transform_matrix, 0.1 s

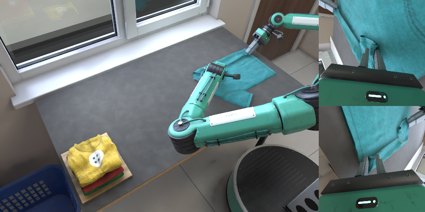R 603 -141 31, -1 72 -69, 0 69 72, 20. L 547 129 30, 37 -62 -70, -35 60 -72, 16. Base. Camera -70 910 921, 53 -36 -77, -55 -84 2
right matrix: -1.000 0.000 -0.009 0.603 -0.006 0.695 0.719 -0.141 0.006 0.719 -0.695 0.031; gripper: 0.020
left matrix: -0.861 -0.351 0.368 0.547 -0.509 0.601 -0.617 0.129 -0.005 -0.718 -0.696 0.030; gripper: 0.016
base: 0.000 0.000 0.000

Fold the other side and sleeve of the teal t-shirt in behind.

right matrix: -1.000 -0.001 -0.008 0.604 -0.007 0.695 0.719 -0.150 0.005 0.719 -0.695 0.032
left matrix: -0.861 -0.351 0.368 0.544 -0.509 0.601 -0.617 0.136 -0.005 -0.718 -0.696 0.030
